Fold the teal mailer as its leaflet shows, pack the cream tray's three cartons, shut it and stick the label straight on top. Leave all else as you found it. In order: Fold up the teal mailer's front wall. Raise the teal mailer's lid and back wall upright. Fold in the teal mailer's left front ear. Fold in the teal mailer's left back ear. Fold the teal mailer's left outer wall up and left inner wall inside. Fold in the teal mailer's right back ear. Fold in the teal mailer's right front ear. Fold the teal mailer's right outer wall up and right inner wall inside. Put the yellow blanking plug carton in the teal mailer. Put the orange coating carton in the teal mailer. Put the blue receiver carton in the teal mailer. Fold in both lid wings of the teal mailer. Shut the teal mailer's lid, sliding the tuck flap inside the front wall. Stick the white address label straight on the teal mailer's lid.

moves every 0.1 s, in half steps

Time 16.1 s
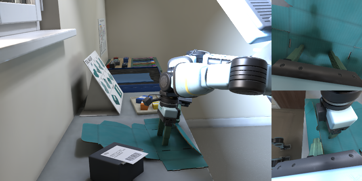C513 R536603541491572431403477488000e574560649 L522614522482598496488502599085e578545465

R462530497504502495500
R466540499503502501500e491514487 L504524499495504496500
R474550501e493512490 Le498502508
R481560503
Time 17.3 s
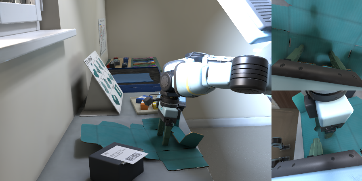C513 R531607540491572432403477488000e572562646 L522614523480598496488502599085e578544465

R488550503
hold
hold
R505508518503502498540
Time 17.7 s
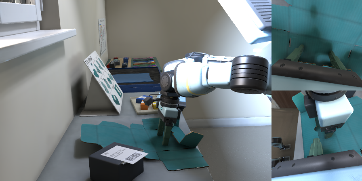C513 R531607540491572432403477489000e572562646 L522614523480598496488502599085e578544465

R517468532502502496540
R513444542499506491540
R504440536494510487540
R487460531489516481540
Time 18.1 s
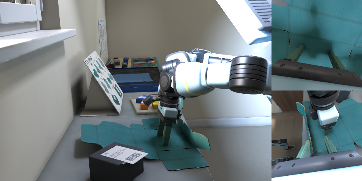C513 R534596548492571430401484495055e576559653 L522614523481598496488502599085e578544465

R469476530488520474527e512502518
R465484530486522471500e509506513
R464484529484522472500e509510513
R464486529484522472500
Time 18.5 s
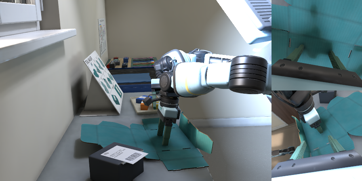C513 R527592554494565425401502510075e579560656 L522614523482598496488502599085e578544465

R462486530486522471500
R462486530486524471500
R461484528485524474500
R460486527485522474500
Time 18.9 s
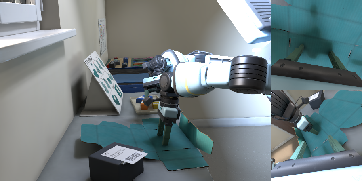C513 R519588561493556418408528527075e580562658 L522614523482598496488502599085e578544465

R459490525484522472500
R453498517484522472500
R449506510485522474500
R443516502486522471500
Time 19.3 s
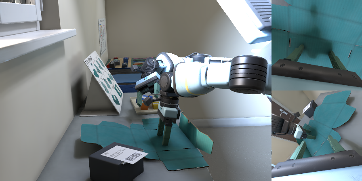C513 R509588565490548413421550537075e579565656 L522614523482598496488502599085e578544465

R438520498486524471500
R437522496485524474500
R437522496485524474500
R437524496484522472500
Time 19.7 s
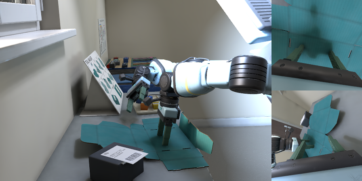C513 R495592564484540410441569542075e574570649 L522614523482598496488502599085e578544465

R437524496485522474500
R437524496485524474500
R436522497484524472500
R436524497486524471500
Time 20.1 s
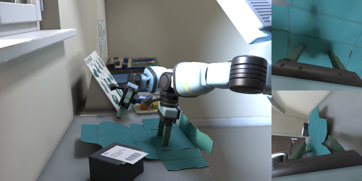C513 R482597564476533409465584540075e569575639 L522614523482598496488502599085e578544465

R440522497488522474500
R465516497493514486500
R487508499
hold
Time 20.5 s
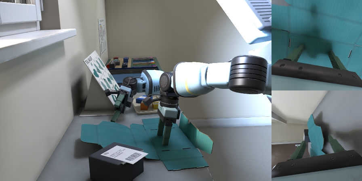C513 R476599563471532410476589539075e567576631 L522614523481598496488502599085e578544465

R498500501500500500500
hold
R497504495
R496518469500498500500
R498532439500496500500
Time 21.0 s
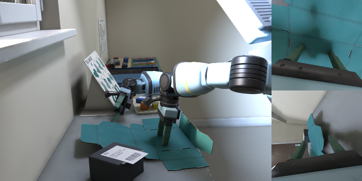C513 R476602559472532409475589538075e566577629 L522614523481598496488502599085e578544465

R504526427500496500500
R507510431
R509502434e494494477
R509500434e493492476
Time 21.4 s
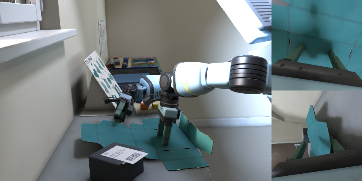C513 R478603543473531409475589538075e564578621 L522614523482598496488502599085e578544465

R508494451503494508500
R509484470507486517500
R512474485508480523500
R511474495511478527500
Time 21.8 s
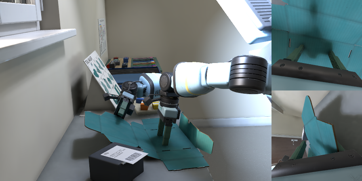C513 R480599538479533408459582539075e563576617 L522614522482598496488502599085e578544465

R516476502512476528500
R521476506509476528500
R522480507509476528500
R524482508509476528500
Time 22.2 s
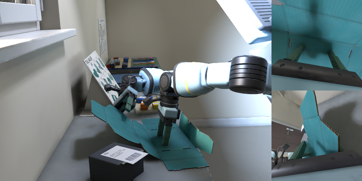C513 R485594538489536408436568535075e563573617 L522614522482598496488502599085e578544465

R526480507507474529500
R526482509507474529500
R528482510506474527500
R531484511506474527500
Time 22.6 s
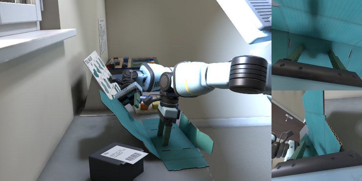C513 R491590540498540408417551523075e563570620 L522614522482598496488502599085e578544465

R531484511505472526500
R532484512503472527500
R535488513503472527500
R538490513503472527500
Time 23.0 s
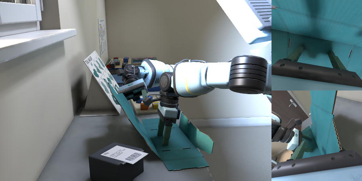C513 R499587544509543410406532506075e564569624 L522614522482598496488502599085e578544465

R538492511502470525500
R541496511502470525500
R543502510501468526500
R543506510499468524500e503494515
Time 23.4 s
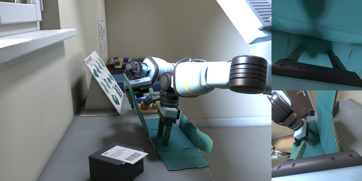C513 R507586547519545413402512486076e565568629 L522614522482598496489502599085e578544465

R544512509499468524500e504498517
R543522507501470523500
R533544507501476516500
R524570503503484508500
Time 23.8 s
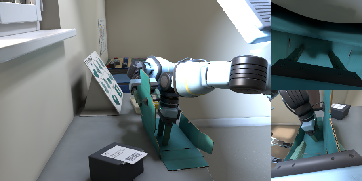C513 R514587550524547415405495470076e567569634 L522614522481598496489502599085e578544465

R516600499506488501500
R511596495502492499500
R507562496
hold
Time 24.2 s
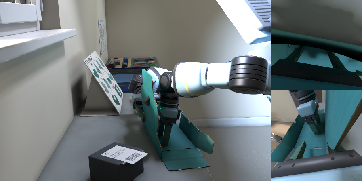C513 R516603550527549417406493466075e568577635 L522614522482598496489502599085e578544465

hold
hold
R491506497504506495460
R479506494503514493460
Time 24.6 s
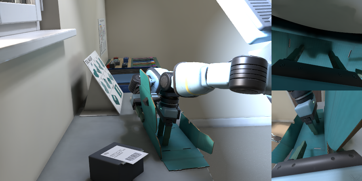C513 R514603550525549417405495469066e568577635 L522614522482598496489502599085e578544465

R475504495503518493460
R474504498503520493460
R473504499503520493460
R474504501503520493470 L503520498
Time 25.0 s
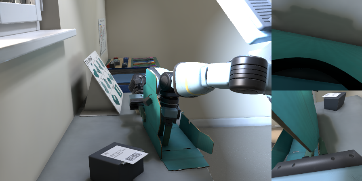C513 R509603549515549414402499482008e568576635 L522614522482598496489502599085e578544465

R484504501 L503502498
R495504503502506499500 L502484499
L502482499
R497504502 L500488500
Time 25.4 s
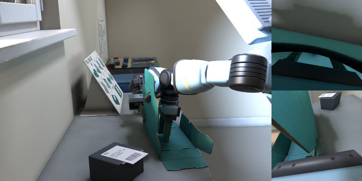C513 R508603549512550414401500487002e568576636 L523612522483598494490504599085e578543466

hold
hold
hold
hold
L520456479513498501460
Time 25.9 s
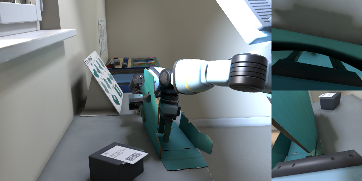C513 R508603549512550414401500487002e568576636 L523611522483598494490504599085e578542466

L546414460527496504460
R500504500501500502500 L567414446529496504460
L583444445526496502460e567478381
L597474443521498503460e576492382
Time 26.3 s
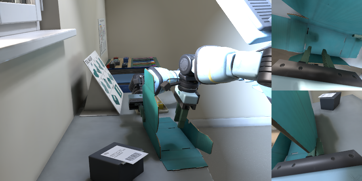C513 R508603549512550414401500486002e568576636 L539595511479597514487483598029e590536442

L607496441518500502464e583504387
L612510440517500503500e582536392
L602522444514500503500e580556401
L563556458510500501500e555554435
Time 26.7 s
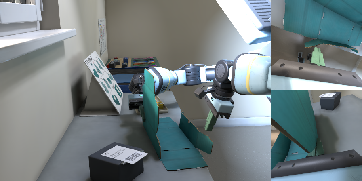C513 R508603549512550414401500486002e568576636 L559597499476594525488472595000e608542418

L520582472507500500500
L479572473
L450542468499500498500
L432514478492500496500
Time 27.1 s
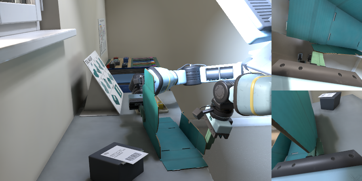C513 R508603549512550414401500487002e568576636 L555610492477594527487470595000e610550413

L425500495489502491500e446486545
L425492521486502490500
L438490544486502490500
L461494567486502490500
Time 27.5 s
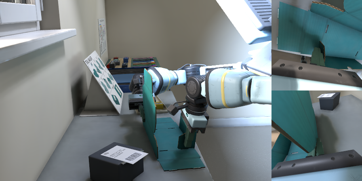C513 R508603549511549414401500488002e568576636 L540609498485597517487481597000e597547426

L484498578486500490500
L511504574486500490500e456476575
L520504563487502492500e467480565
L482488541495500503500e480490542
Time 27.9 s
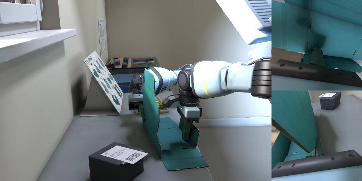C513 R508603549512550414401500486002e568576636 L541609513491599508487491599000e586543443

L436470519506498516500e492494520
L438446483517496522500
L463430455522496526500
L480436437526494528500
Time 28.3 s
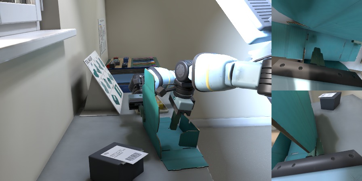C513 R508603549512550414401500486002e568576636 L530597508474595519487477596000e589542439

L486454435526492528500
L489478433527492526500
L492494431526492524500
L490500427526490524500e569534430
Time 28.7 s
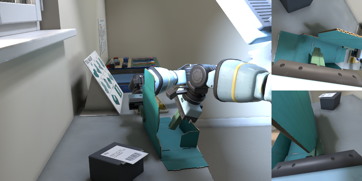C513 R508603549512550414401500486002e568576636 L528593493455582535487455589000e603547420

L483502435524490522500
L451508451518494517500
L420522467509496511500
L421554490
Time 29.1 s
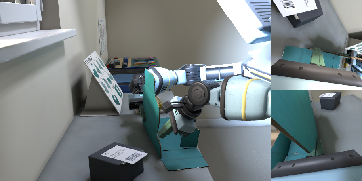C513 R508603549512550414401500486002e568576636 L516596484445572542489444582000e608554414

L447578507
L501560516494498502500e487508509
L549528523486496504500
L567506532479496504500
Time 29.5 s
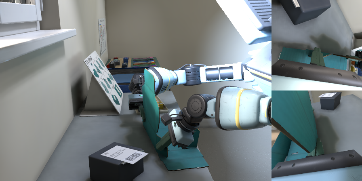C513 R508603549512550414401500486002e568576636 L519606488443574536489450586000e605556416

L562506543476496504500
L541506554474496505500
L522504565473496503500
L499504570475496502500
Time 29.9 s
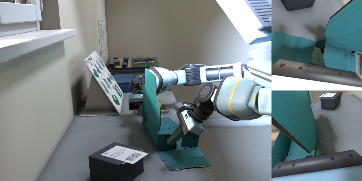C513 R508603549512550414401500486002e568576636 L526607498439576521488464593000e600552422

L477500566479498504500
L458500552487498502500e449486568
L452500537e463492553
L467500519e481496529
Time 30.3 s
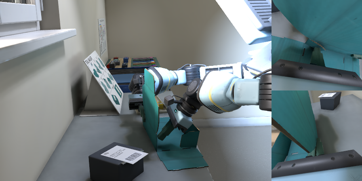C513 R508603549512550414401500486002e568576636 L518607510438577512487474596000e589549436

hold
hold
hold
hold
L523460494509502499540
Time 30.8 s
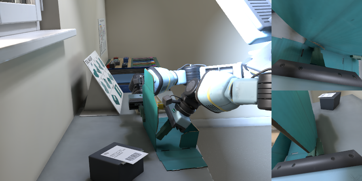C513 R508603549512550414401500487002e568576636 L518606510438577513487473595000e588549437

L547422488519502497540
L555416471521502498539
R500502500 L554436452519500499500
R498500501496500501500 L552452430517498503500e582500421
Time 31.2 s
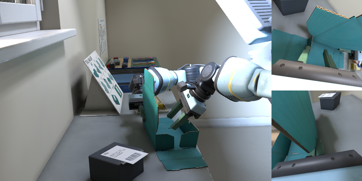C513 R508603549512549414401500487002e568576636 L530590502438575525487459590045e600546424

R498496504490500499500 L549464415515498504500e594514418
R498490508482500498500 L548470406513498506500e605524420
R498486511477500498500 L547474404514498507500e612528430
R498486511480500499500 L543484409514498507500
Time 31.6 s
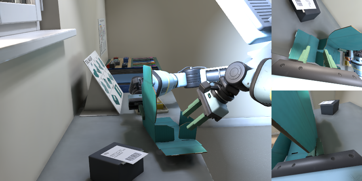C513 R508601551512539409401500487002e569580637 L539584484435569531488450586045e622550406

R500490507484500498500 L536502413513498506500
R499496503 L523532420515498504500
L512560427516498506500
L505578432516496506500
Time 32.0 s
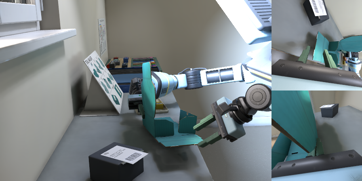C513 R507600552513533407401500487002e570582638 L545592465431561538489439579045e642560398

L504578437516496506500
L502550460
hold
L500500500500500500500
